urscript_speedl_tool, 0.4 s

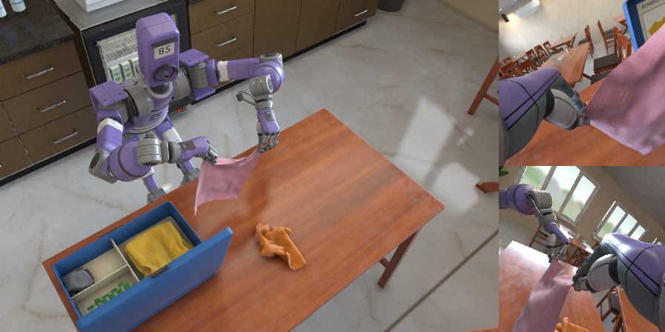R -92 1096 953, 43 87 23, 81 -49 31, 0, tips 13 41 126, 22 50 126, 3 48 127, -13 47 122. L 87 1200 1088, -12 94 -33, -44 25 86, 0, tips 14 -40 125, 21 -49 125, 4 -44 124, -12 -47 121. Base. Camera 1486, 3 77 64, 100 -3 0

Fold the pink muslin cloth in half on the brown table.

speedl(in_tool([-0.073, -0.045, 0.095, 0.12, -0.17, 0.16]), a=5) # right
rq_move(255) # right
set_thumb([0.000, 0.000, 0.000]) # right
set_index([0.000, 0.000, 0.000]) # right
set_middle([0.000, 0.000, 0.000]) # right
set_ring([0.000, 0.000, 0.000]) # right
speedl(in_tool([-0.031, -0.072, -0.058, -0.06, -0.43, 0.00]), a=5) # left
rq_move(255) # left
set_thumb([0.000, 0.000, 0.000]) # left
set_index([0.000, 0.000, 0.000]) # left
set_middle([0.000, 0.000, 0.000]) # left
set_ring([0.000, 0.000, 0.000]) # left
set_base([0.000, 0.000, 0.000])
